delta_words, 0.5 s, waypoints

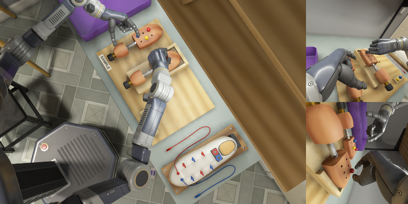R 64 1219 393, 51 72 48, -65 -4 76, 8, tips 11 31 124, 15 63 125, 7 45 63, -10 43 56, -22 42 51. L -95 1193 461, 33 58 -75, -92 1 -40, 59, tips 15 4 125, 15 -97 125, 6 -44 74, -10 -40 66, -21 -39 60. Base. Camera 1329, 1 99 16, 100 -1 0

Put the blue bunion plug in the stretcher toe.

R left 14 up 7 near 65 tipaway 3 cw 18 tipleft 22 open 24t503484500i500516500m499498511r500498509l501498506 L right 0 close 1t500499500i500500500m500500500r500500500l500500500 B500500500
